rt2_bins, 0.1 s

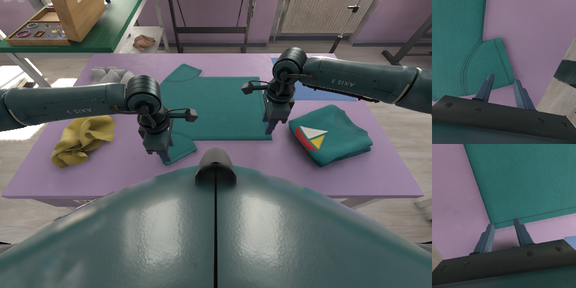R 461 -167 860, 0 0 -100, 100 0 0, 42. L 365 141 860, 0 0 -100, -100 1 0, 42. Base. Head 0 57. Camera 99 0 1309, 54 0 -84, 0 -100 0

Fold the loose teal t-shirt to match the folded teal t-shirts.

0 128 128 125 128 128 128 158 128 129 125 128 128 128 157 128 128 128 128 128
